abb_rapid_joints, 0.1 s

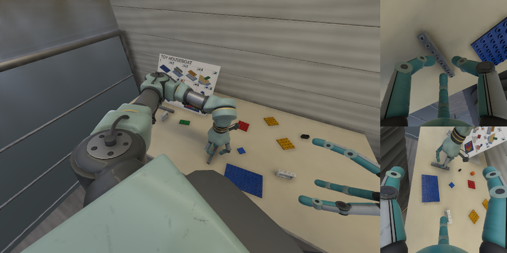R joints 54 41 -32 126 -104 93 -135, 387 -62 259, -4 82 -56, 100 3 -2, 142, tips 0 -82 147, 71 41 147, -71 41 147. L joints 74 52 -86 129 -136 105 -32, 374 211 53, -1 -5 -100, 25 -97 5, 35, tips 0 26 147, 22 -13 146, -22 -13 147. Torso joints 282. Base. Camera 77 59 575, 44 49 -75, 75 -67 0
T_ROB_R: MoveAbsJ [53.5,41.4,-32.3,126.0,-103.9,92.7,-134.9], vmax, fine, tool0;
T_ROB_R: g_MoveTo 142.1;
T_ROB_R: Set_thumb [0.0,-81.8,146.7];
T_ROB_R: Set_index [70.7,40.8,146.7];
T_ROB_R: Set_middle [-70.7,40.8,146.7];
T_ROB_L: MoveAbsJ [73.7,52.0,-85.7,129.1,-135.6,105.1,-31.7], vmax, fine, tool0;
T_ROB_L: g_MoveTo 35.3;
T_ROB_L: Set_thumb [0.0,25.6,146.6];
T_ROB_L: Set_index [22.1,-13.2,146.3];
T_ROB_L: Set_middle [-22.0,-12.9,146.8];
Set_torso [282.1];
Set_base [0.0,0.0,0.0];

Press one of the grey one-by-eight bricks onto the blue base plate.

T_ROB_L: MoveAbsJ [75.5,52.1,-88.3,129.1,-136.5,105.7,-30.0], vmax, fine, tool0;
T_ROB_L: g_MoveTo 35.9;
T_ROB_L: Set_thumb [0.0,25.8,146.7];
T_ROB_L: Set_index [22.4,-13.4,146.4];
T_ROB_L: Set_middle [-22.4,-13.4,146.4];
Set_base [0.0,-0.1,0.0];
